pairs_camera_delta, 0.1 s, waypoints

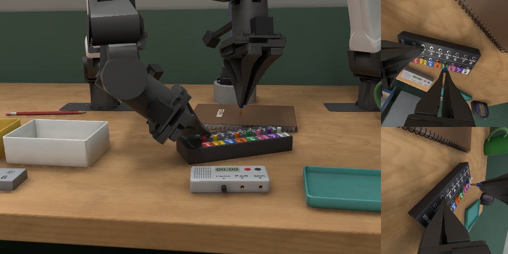R 25 6 734, 79 55 28, 60 -78 -18, 0. L 85 -48 733, 5 100 1, 95 -5 30, 5. Camera 263, -2 -95 -30

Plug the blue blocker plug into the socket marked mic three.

R: position x=+0 y=+0 z=-1 rotation rx=-0.6 ry=-0.2 rz=+0.3 | L: position x=-28 y=+27 z=-29 rotation rx=+1.0 ry=+0.1 rz=-1.4 grip=-5
